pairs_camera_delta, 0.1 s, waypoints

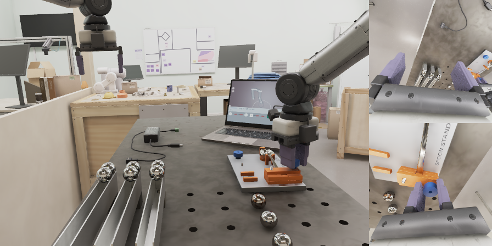R 261 89 680, 4 98 22, 92 -12 38, 26. L -233 -150 795, 4 97 22, 97 -9 22, 94. Base. Camera 1262, -4 -97 -22

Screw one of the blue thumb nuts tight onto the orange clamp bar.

R: position x=+0 y=-1 z=+0 rotation rx=+2.0 ry=+51.0 rz=+11.0 grip=-8 | L: position x=+0 y=+0 z=+0 | base forward=+1 left=+0 turn_left=+0.0
